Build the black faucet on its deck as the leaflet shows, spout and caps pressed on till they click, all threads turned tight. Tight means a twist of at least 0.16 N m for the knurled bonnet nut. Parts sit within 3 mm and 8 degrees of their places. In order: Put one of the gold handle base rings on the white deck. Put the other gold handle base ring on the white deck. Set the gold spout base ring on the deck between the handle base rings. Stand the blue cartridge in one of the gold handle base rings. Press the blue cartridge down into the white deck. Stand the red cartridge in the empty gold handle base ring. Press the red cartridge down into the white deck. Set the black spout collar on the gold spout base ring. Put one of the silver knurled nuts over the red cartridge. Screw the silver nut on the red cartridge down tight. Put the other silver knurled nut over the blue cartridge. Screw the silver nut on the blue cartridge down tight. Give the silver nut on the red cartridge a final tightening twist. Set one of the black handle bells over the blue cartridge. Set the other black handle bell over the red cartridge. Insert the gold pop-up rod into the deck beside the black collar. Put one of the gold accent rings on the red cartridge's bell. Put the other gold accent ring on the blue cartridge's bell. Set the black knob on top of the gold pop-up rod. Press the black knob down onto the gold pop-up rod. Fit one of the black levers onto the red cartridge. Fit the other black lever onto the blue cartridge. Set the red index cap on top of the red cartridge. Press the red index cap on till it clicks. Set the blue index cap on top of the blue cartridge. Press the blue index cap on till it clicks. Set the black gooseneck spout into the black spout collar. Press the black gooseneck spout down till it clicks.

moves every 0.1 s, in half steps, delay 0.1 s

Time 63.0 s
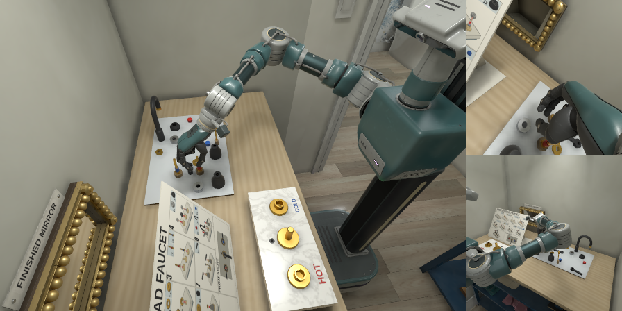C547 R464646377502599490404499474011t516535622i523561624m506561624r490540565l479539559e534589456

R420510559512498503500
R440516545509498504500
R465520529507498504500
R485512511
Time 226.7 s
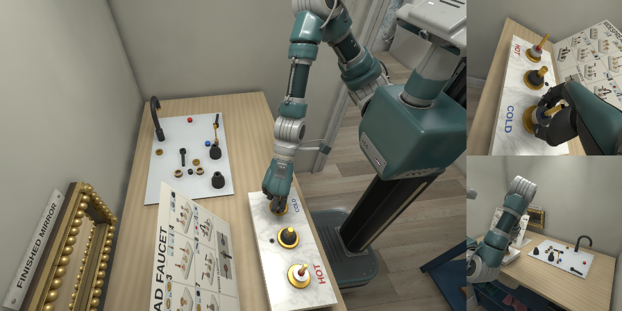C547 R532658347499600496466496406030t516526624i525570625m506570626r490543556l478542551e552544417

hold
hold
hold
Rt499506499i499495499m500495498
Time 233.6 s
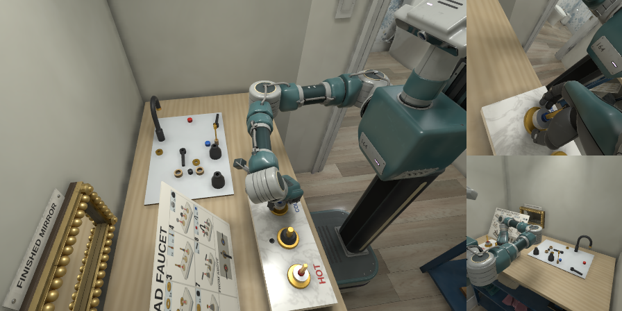C547 R531658348499600499574502567046t515516624i523577626m506578626r490540566l478539559e524609407

Rt500505500i500494500m500494500
Rt500504500i500493500m500494500
R502500500t500504500i500493500m500494500
Rt500504500i500499499m500497499
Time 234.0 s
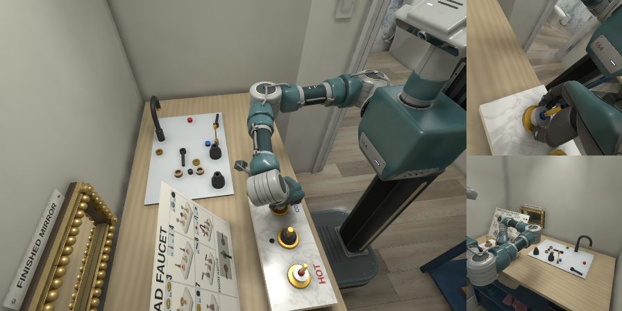C547 R532658347499600500574501567034t515522624i524571626m506571626r490540566l478539559e524609405

Rt500502500i500496499
Rt500506498i499495498m500497498r500500498l501500499
Rt501510497i499492498m500494498r500500497l501500497
Rt501511497i499492498m500493498
R502500499500508500500r500500497l501500497
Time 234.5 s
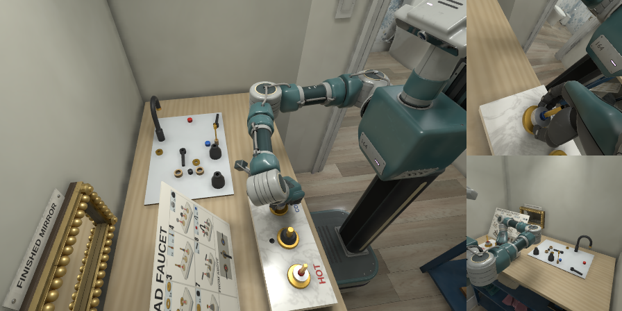C547 R532658347499600500574501567030t515524624i524569625m506569625r490540564l479539557e524609406

R502500499500546502500t501510498r500500497l501500497
R502500499498586501500r500500497
R502500499498610500500r500500497l500500498e493488581
R502500499498614500500
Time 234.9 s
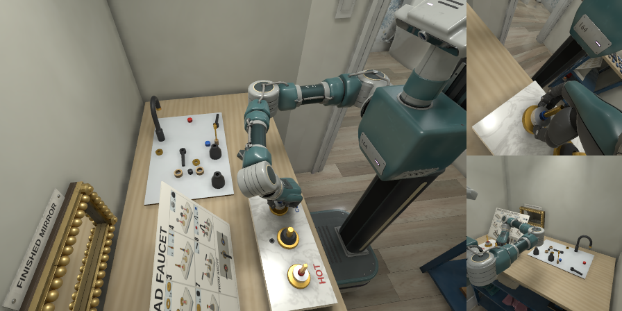C547 R532658347498600500594502533030t515524624i524568625m506568625r490540561l479539554e523611411

R502500499498614500500m500495499r500501497l500501498e501488601
R502500499498614500500
R502500499498616501500e516486607
R504500499498614501500t502511498m500495498r499501499l500501499
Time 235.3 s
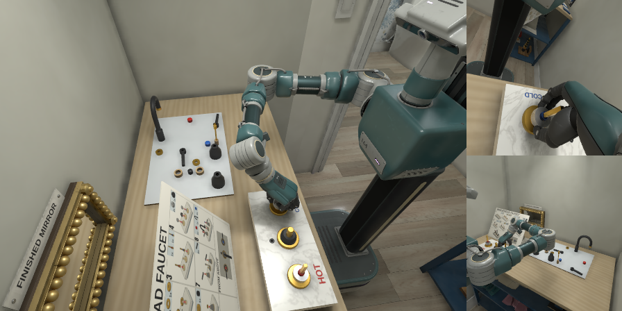C547 R532658347499600500589501455030t514523624i524568625m506568625r491540558l479540552e523608430

R504500499498610501500
R502500499498604500500e524456565
R502500499498592500500t503512498i499494499r500501499l500501499
R504502499498580501500
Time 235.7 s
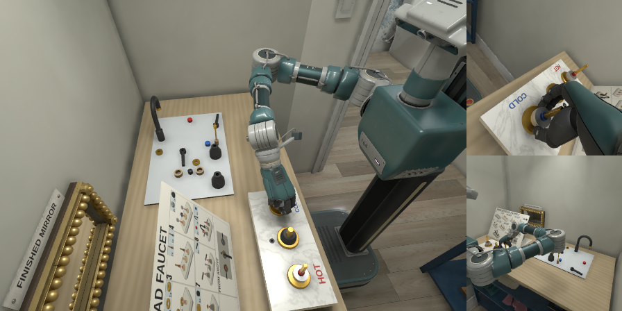C547 R532658347499600500534500406030t514523624i524568625m506568625r490541557l479541552e528602447

R504502499500574502500
R504502501500574500500t504511498r500502499e507476506
R504502499500576500500
R502502499500578502500
